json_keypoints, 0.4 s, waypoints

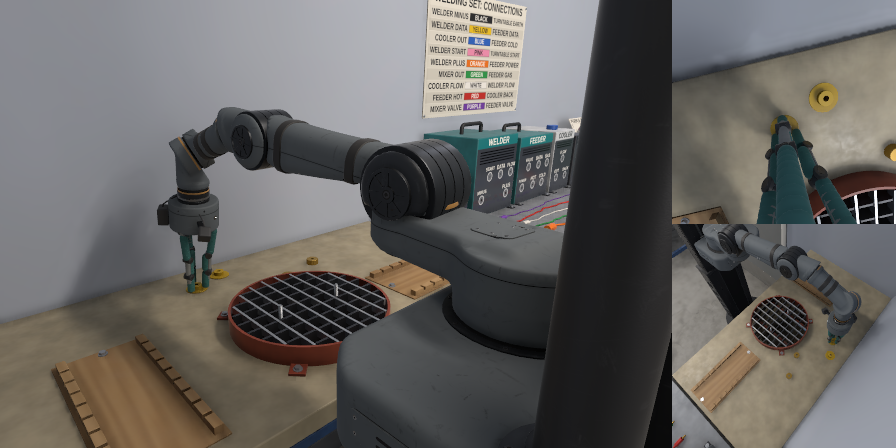R 779 29 19, 16 0 -99, 49 -87 8, 23. Base. Camera -121 408 440, 71 -63 -30, -67 -75 -1
{"arm": {"points": [759.9, 28.7, 137.7, 768.2, 47.3, 17.5, 789.0, 10.0, 20.8]}, "base": [0.0, 0.0, 0.000]}

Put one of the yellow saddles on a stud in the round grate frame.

{"arm": {"points": [753.2, 28.3, 188.0, 767.0, 37.1, 68.7, 777.0, 19.3, 70.3]}, "base": [0.0, -0.2, 0.000]}
